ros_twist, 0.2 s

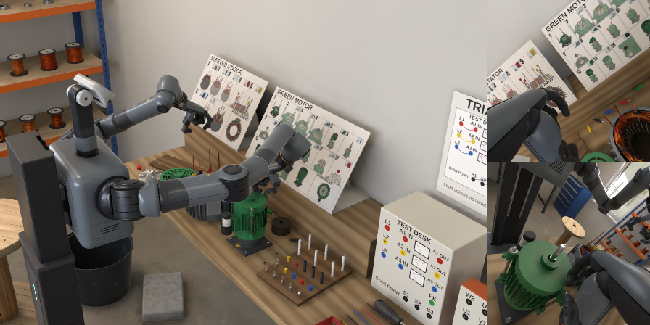R 617 -99 184, -1 1 -100, -61 79 1, 4, tips 17 32 108, 25 61 109, 6 44 75, -13 40 67. L 546 260 289, 0 0 -100, -99 -11 0, 28, tips 17 -16 108, 27 -78 109, 6 -44 75, -13 -40 66. Base. Camera -403 -1595 1292, 46 74 -48, 85 -53 0

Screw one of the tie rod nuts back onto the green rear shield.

right_twist: {linear: {x: 0.000, y: 0.000, z: 0.000}, angular: {x: 0.00, y: 0.00, z: 0.00}}
right_gripper: {position: 0.004}
right_thumb: {thumb_x: 0.000, thumb_y: 0.000, thumb_z: 0.000}
right_index: {index_x: 0.000, index_y: 0.000, index_z: 0.000}
right_middle: {middle_x: 0.000, middle_y: 0.000, middle_z: 0.000}
right_ring: {ring_x: 0.000, ring_y: 0.000, ring_z: 0.000}
left_twist: {linear: {x: 0.000, y: 0.000, z: 0.000}, angular: {x: 0.00, y: 0.00, z: 0.00}}
left_gripper: {position: 0.029}
left_thumb: {thumb_x: 0.000, thumb_y: 0.000, thumb_z: 0.000}
left_index: {index_x: 0.000, index_y: 0.000, index_z: 0.000}
left_middle: {middle_x: 0.000, middle_y: 0.000, middle_z: 0.000}
left_ring: {ring_x: 0.000, ring_y: 0.000, ring_z: 0.000}
cmd_vel: {linear: {x: 0.000, y: 0.000}, angular: {z: 0.00}}
